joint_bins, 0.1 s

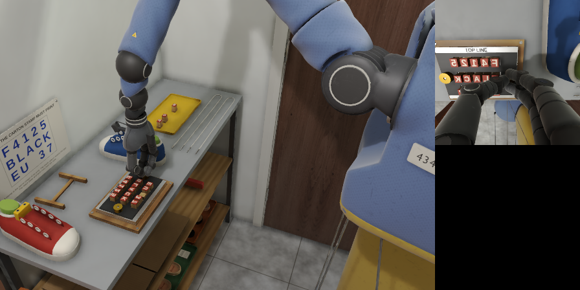R joints 10 127 -63 124 -31 7 -87, 273 -754 888, 0 -1 -100, -98 -20 0, 0, tips 0 -8 177, 15 5 177, -15 5 177. Torso joints 687. Base. Camera 856 -39 1670, -64 -47 -60, -61 80 2

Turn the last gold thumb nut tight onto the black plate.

132 127 127 128 125 127 165 0 128 131 126 128 125 126 128 125 126 128 128 128 128
